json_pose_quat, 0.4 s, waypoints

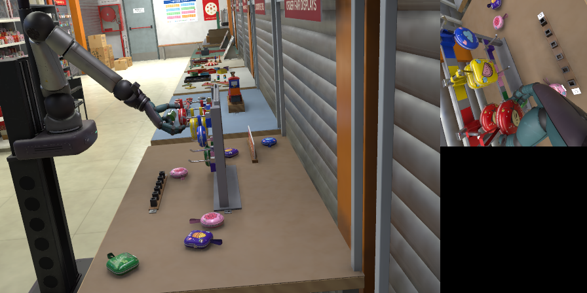R 545 -124 243, 97 22 -13, 0 -53 -85, 63, tips 16 8 125, 24 86 125, 6 85 125, -10 42 56, -22 42 51. Base. Camera 702 -1714 617, -1 95 -30, 100 -1 -9
{"arm": {"position": [0.545, -0.124, 0.243], "rotation": [0.384, -0.694, 0.293, -0.534], "gripper": 0.063, "thumb": [0.016, 0.008, 0.125], "index": [0.024, 0.086, 0.125], "middle": [0.006, 0.085, 0.125], "ring": [-0.010, 0.042, 0.056], "little": [-0.022, 0.042, 0.051]}, "base": [0.000, 0.000, 0.000]}

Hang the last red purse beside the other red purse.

{"arm": {"position": [0.564, -0.123, 0.242], "gripper": 0.047, "thumb": [0.016, 0.024, 0.123], "index": [0.023, 0.078, 0.125], "middle": [0.006, 0.078, 0.124], "little": [-0.021, 0.042, 0.051]}, "base": [0.001, 0.000, 0.000]}
